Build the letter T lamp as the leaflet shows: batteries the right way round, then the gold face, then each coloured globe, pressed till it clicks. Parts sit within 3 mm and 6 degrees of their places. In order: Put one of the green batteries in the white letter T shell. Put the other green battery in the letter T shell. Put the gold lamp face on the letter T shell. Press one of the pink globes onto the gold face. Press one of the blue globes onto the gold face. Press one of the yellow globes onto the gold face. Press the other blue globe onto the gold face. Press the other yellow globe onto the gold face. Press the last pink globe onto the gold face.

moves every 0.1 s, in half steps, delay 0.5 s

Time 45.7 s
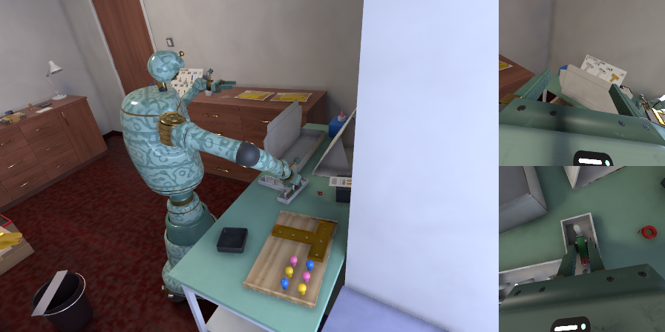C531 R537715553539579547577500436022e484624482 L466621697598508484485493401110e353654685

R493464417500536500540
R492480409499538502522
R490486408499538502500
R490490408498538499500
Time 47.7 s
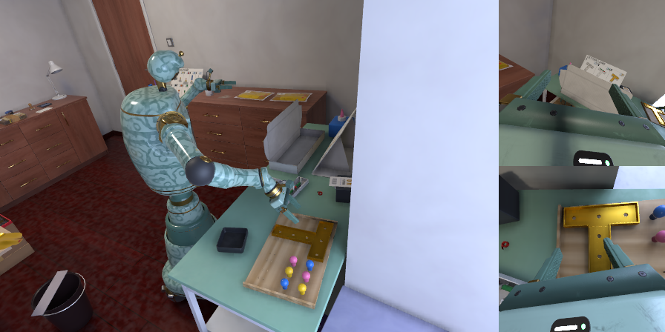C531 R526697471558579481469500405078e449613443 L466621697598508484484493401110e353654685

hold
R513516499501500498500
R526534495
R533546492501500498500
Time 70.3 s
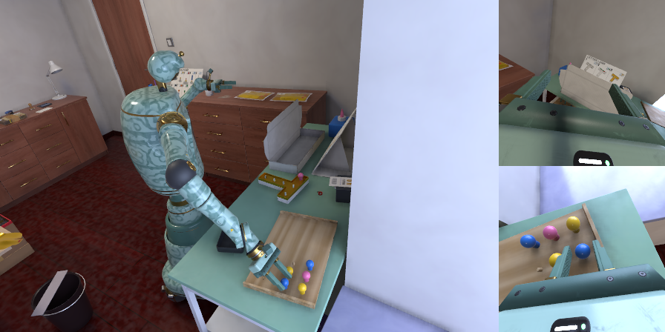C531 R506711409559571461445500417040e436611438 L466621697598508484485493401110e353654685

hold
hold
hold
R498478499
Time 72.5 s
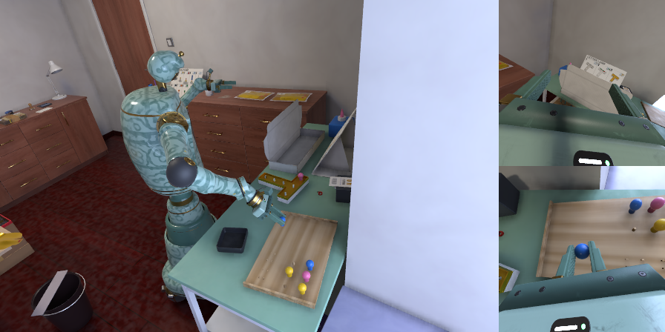C531 R512696475570571487483499401025e440610439 L466621697598508484485493401110e353654685

R507498612500480500500
R505500611500480500500
R507500612500478500500
R511502611502478501500
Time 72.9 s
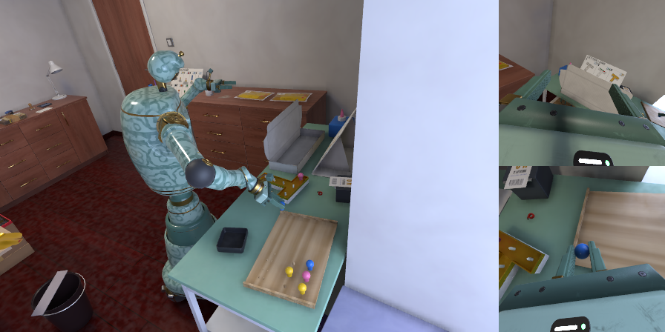C531 R514696500571571499499499400025e453616446 L466621697598508484485493401110e353654685

R513502605502480501500e554518567
R516502579500486500500
R518504548500490500500
R513504520
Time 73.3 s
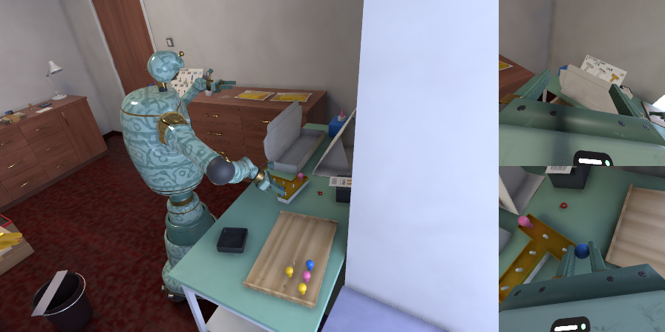C531 R516696524570571510515499401025e467622457 L466621697598508484485493401110e353654685

R505500505
hold
hold
R525504507
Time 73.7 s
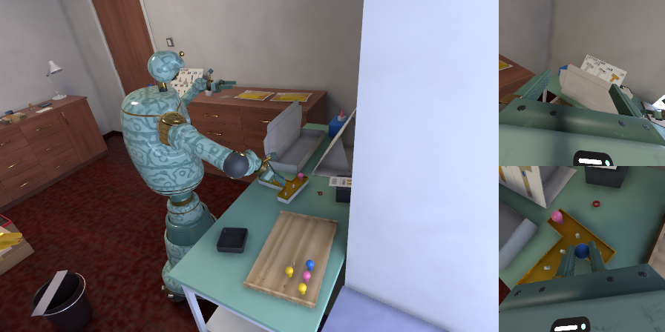C531 R520698542568571517526499403025e476625468 L466621697598508484485493401110e353654685

R550510516
R555516517
R544518514
R523518506
R506514502
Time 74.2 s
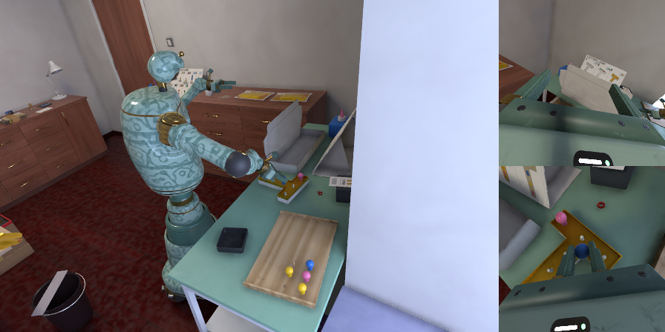C531 R521698542568571518526499404025e477625470 L466621697598508484485493401110e353654685

R500514500
R498512499
R498508499
hold
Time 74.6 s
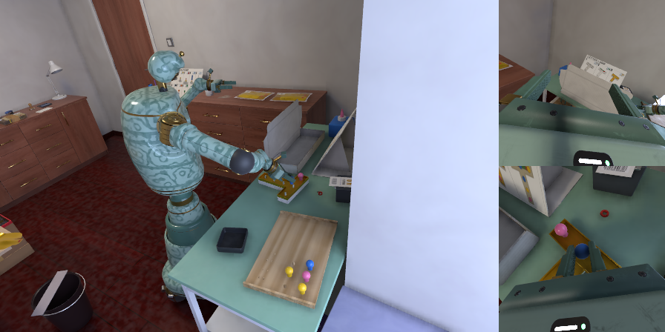C531 R532702546568571518526499404025e480627475 L466621697598508484485493401110e353654685

hold
hold
R501508498
R501518498
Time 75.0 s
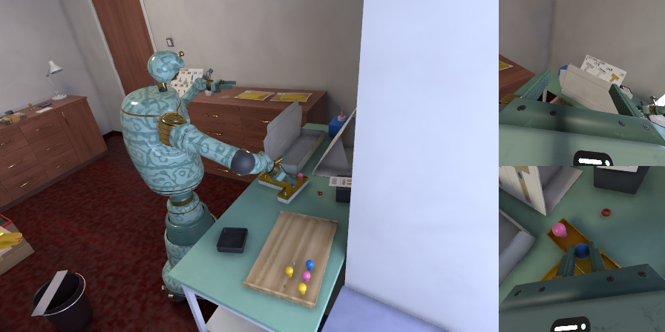C531 R532705546568571518526499404025e480628476 L466621697598508484485493401110e353654685

R498522499
R498524499
R498526499
R498522499
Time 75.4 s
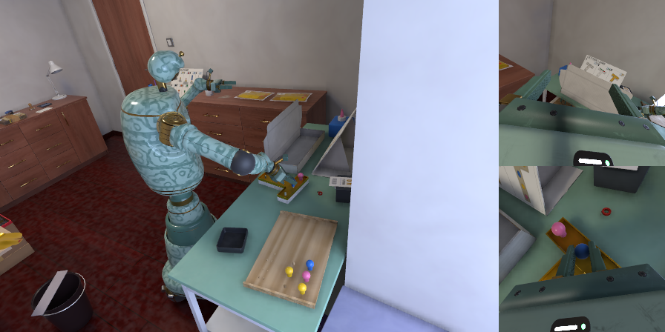C531 R532705546568571518526499404025e480629476 L466621697598508484485493401110e353654685

R498514499
R498502499
R498496499
R498492499
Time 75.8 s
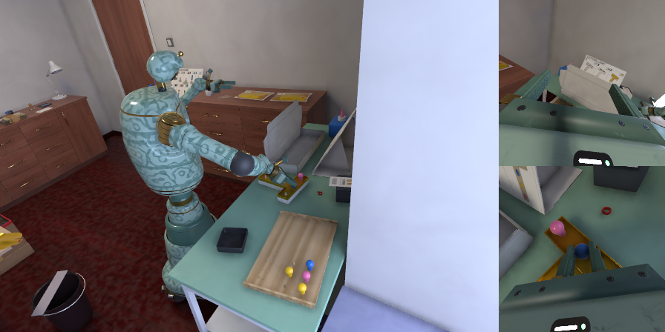C531 R533707546570569518526499403025e479630477 L465620697598507484484493401110e353654685

hold
R500494500
hold
hold
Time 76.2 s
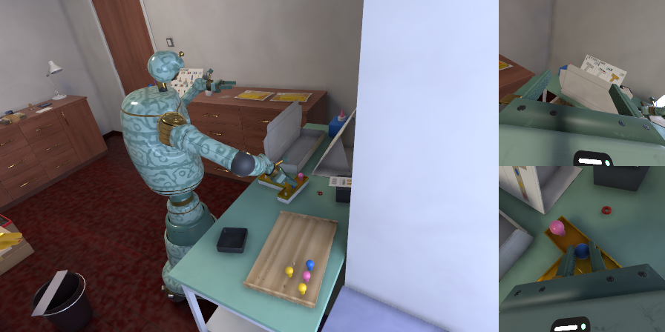C531 R533707546568571518526500403025e480630476 L466621697598508484485493401110e353654685

R498502499
R498506499500500500512
R498506499
hold
hold
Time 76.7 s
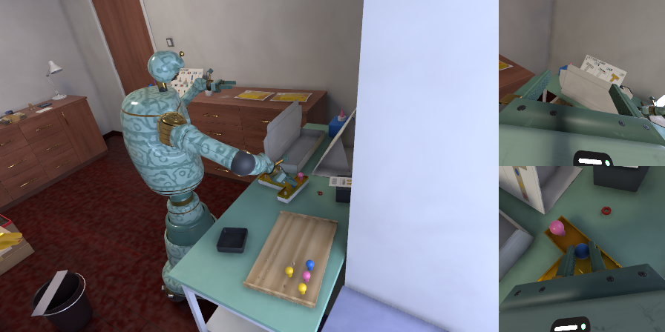C531 R533706546568571518526499404025e480629476 L466621697598508484485493401110e353654685

R498496499
R491480494500502500500
R484460483e494474476
R476454452500508500500e482468454
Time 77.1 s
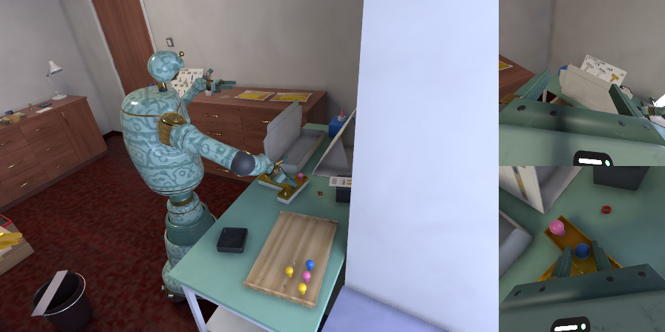C531 R532707546568571518526499404037e480630476 L466621697598508484485493401110e353654685

R470456419500516500503e464470434
R471470401500518500500e451474427
R473482393500520500500e447476430
R474494389500520500500
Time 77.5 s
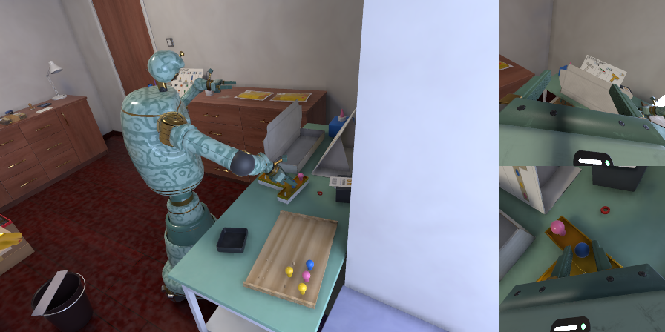C531 R531703544568571517526499403037e479627474 L466621697598508484484493401110e353654685

R476498390500520500500
R477500388499520502500
R477500388500520500500
R476500390500520500500
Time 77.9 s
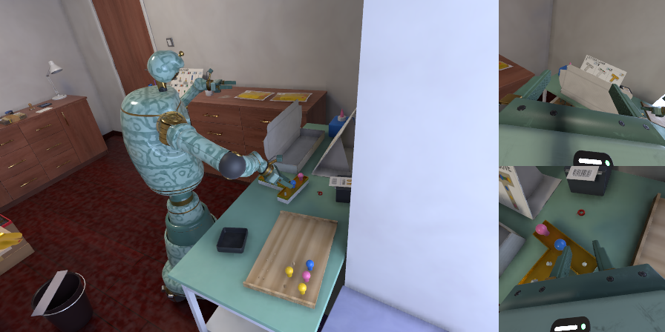C531 R524696525570571509513499401040e469621459 L465621697598508484484493401110e353654685

R475498392500520500500
R476498390500520500500
R476500390499520502500
R476500390499520502500
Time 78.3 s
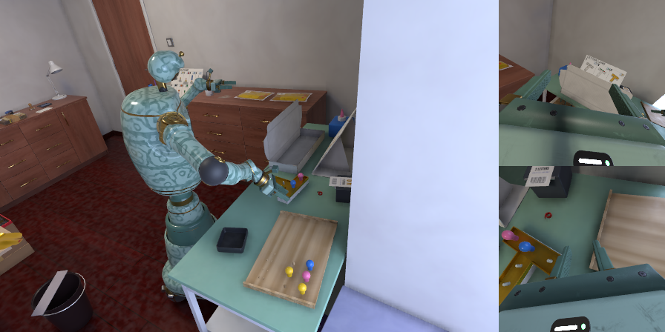C531 R518695501570571499498500400040e455616447 L466620697598508484484493401110e353654685

R474500389500520500500
R474498389500520500500e446478485
R474500389500520500500e447480488
R475500392500520500500e455486492
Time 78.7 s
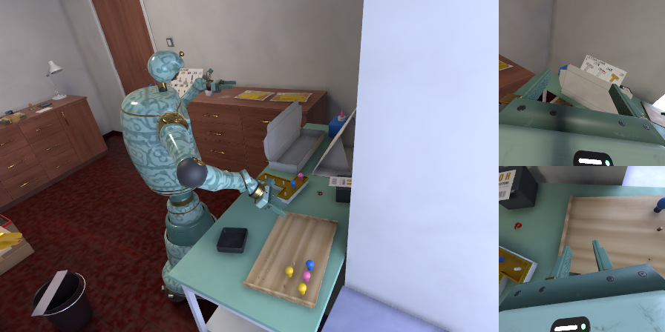C531 R513695477569572489483500401040e440610439 L465621697598508484484493401110e353654685

R477504392499520502500
R484510392500520500500
R488518399500518500500
R497526427500514500500
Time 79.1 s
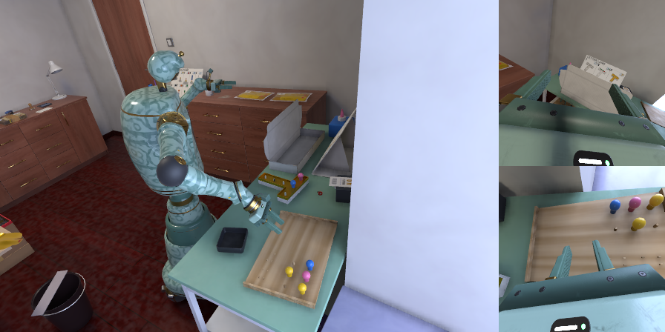C531 R507695453566572479469500405040e428605436 L465620697598508484484493401110e353654685

R507526460498510499500
R507516483
hold
hold
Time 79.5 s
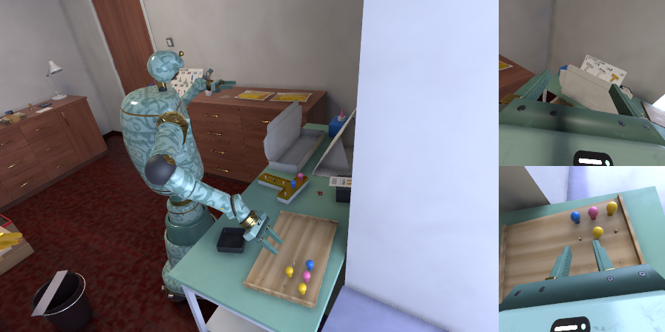C531 R503698430562572470456501410040e423603435 L465621697598508484484493401110e353654685

R499500502
R502502501
R514514495
R523526490501500502500
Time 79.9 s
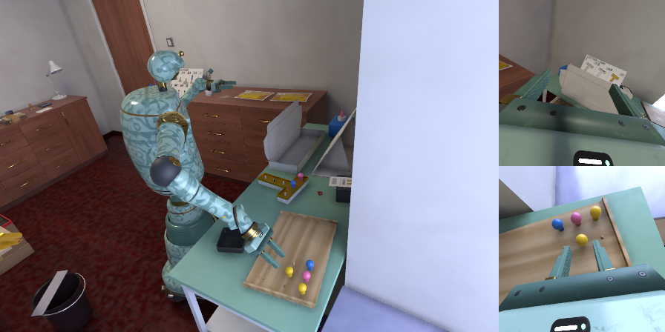C531 R504702424561572466452500412040e426605436 L466621697598508484485493401110e353654685

R530534488
R531538486
R524528488
R514516493
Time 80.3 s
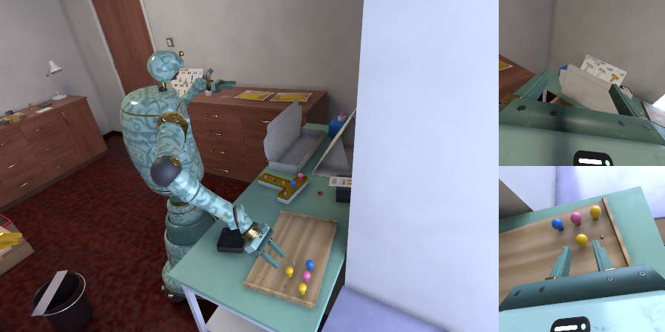C531 R505703424561572466452500412040e428606436 L465621697598508484484493401110e353654685

R505508497
hold
hold
R500500500500500500460
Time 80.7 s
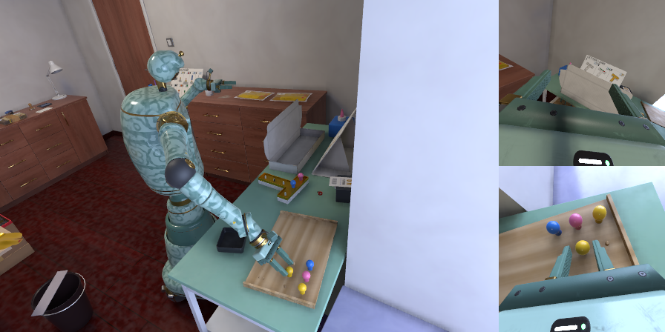C531 R511710421560573467452500412040e438610438 L466621697598508484485493401110e353654685

hold
hold
hold
hold
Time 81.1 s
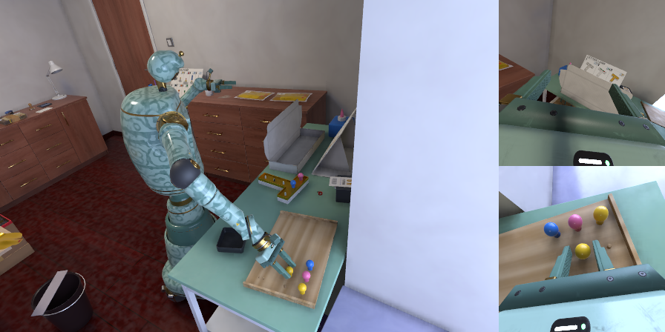C531 R512711421560573467452500412040e439611439 L466621697598508484485493401110e353654685

hold
R500476500
R498452506
R500436531500496500500
R503434559500492500500
R506452586500488500500
R507476605500486500500
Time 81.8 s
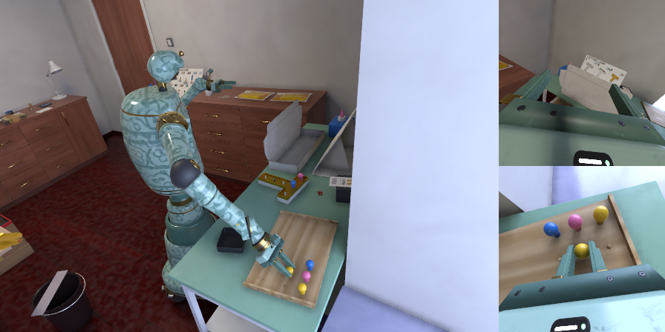C531 R512711421560573467452500412026e438610438 L466621697598508484485493401110e353654685

R508492614500484500500
R506498614500484500500
R502500615500486500500
R500500616502486501500
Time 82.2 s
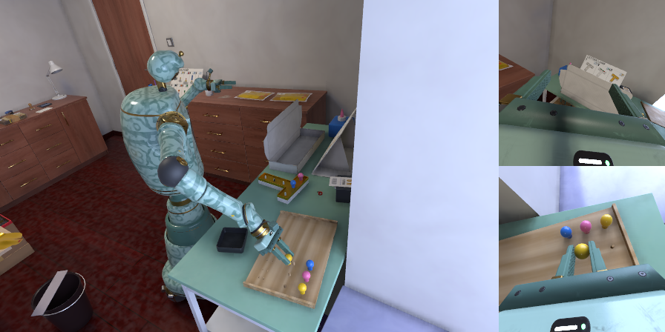C531 R512698430561573469455500411026e430605436 L465620697598508484485493401110e353654685

R498502615502484501500
R494502614500484500500
R490502613500486500500
R486502612500486500500
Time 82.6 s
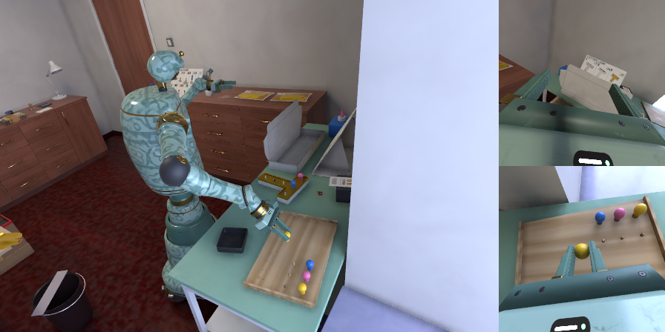C531 R514696454564573476465499406026e436608438 L466621697598508484485493401110e353654685

R484502614500484500500
R482500613500484500500e563530542
R480500613502486501500
R482500613500486500500
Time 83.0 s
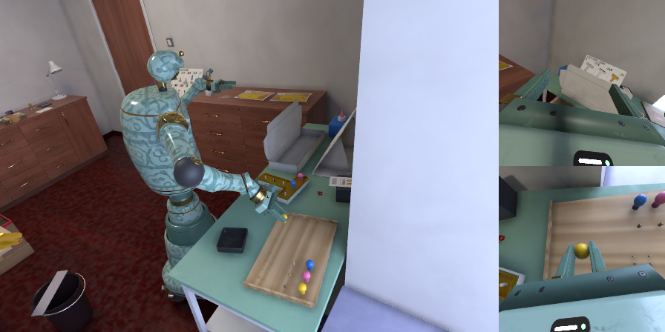C531 R513696479567573483476499403026e446613442 L466621697598508484485493401110e353654685

R482504613500484500500
R488502606502486501500
R499504579502490501500
R509506550500492500500
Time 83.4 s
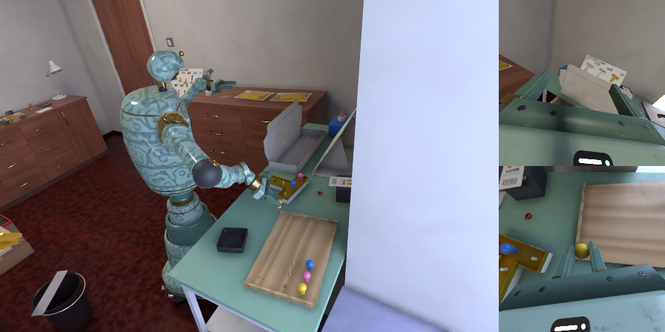C531 R510696504568573491488500401026e459620450 L466621697598508484485493401110e353654685

R506504522
hold
R500500500
R500500500
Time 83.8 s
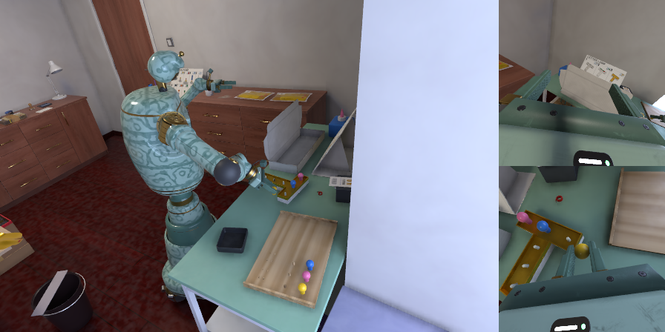C531 R508697527569573498498500400026e471628463 L466621697598508484485493401110e353654685

R504500499
R528504497e507490504
R551508497e512486509
R556514499
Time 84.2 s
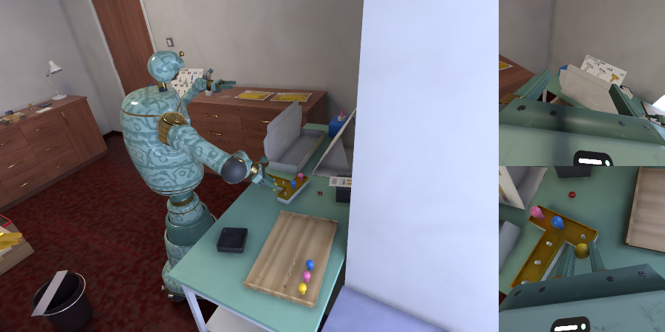C531 R509698532569573500500500400026e472629465 L466621697598508484485493401110e353654685

R546520500
R525518499
R506514500
R498512499
